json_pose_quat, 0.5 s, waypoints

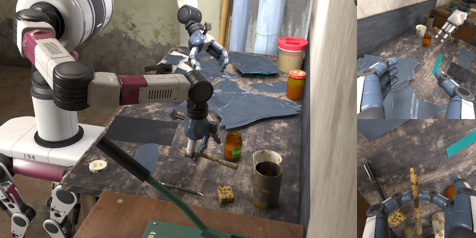R 671 -290 62, 3 11 -99, 25 96 12, 6, tips 0 -14 128, 23 79 145, 0 9 130, -23 87 142. L 625 97 186, 51 -64 -57, -78 -62 0, 79, tips 0 49 145, 23 -48 147, 0 -47 147, -23 -48 147. Camera 883 -1345 771, -22 85 -48, 97 26 1
{"right": {"position": [0.671, -0.290, 0.062], "rotation": [0.008, 0.129, 0.990, 0.059], "gripper": 0.006, "thumb": [0.000, -0.014, 0.128], "index": [0.023, 0.079, 0.145], "middle": [0.000, 0.009, 0.130], "ring": [-0.023, 0.087, 0.142]}, "left": {"position": [0.625, 0.097, 0.186], "rotation": [0.201, 0.798, -0.387, 0.415], "gripper": 0.079, "thumb": [0.000, 0.049, 0.145], "index": [0.023, -0.048, 0.147], "middle": [0.000, -0.047, 0.147], "ring": [-0.023, -0.048, 0.147]}}

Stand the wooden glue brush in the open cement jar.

{"right": {"position": [0.675, -0.287, 0.150], "rotation": [0.115, -0.109, 0.987, -0.003], "gripper": 0.000, "thumb": [0.000, -0.008, 0.125], "index": [0.023, 0.078, 0.145], "middle": [0.000, -0.002, 0.124], "ring": [-0.023, 0.089, 0.140]}, "left": {"gripper": 0.080, "thumb": [0.000, 0.050, 0.145], "middle": [0.000, -0.048, 0.147]}}
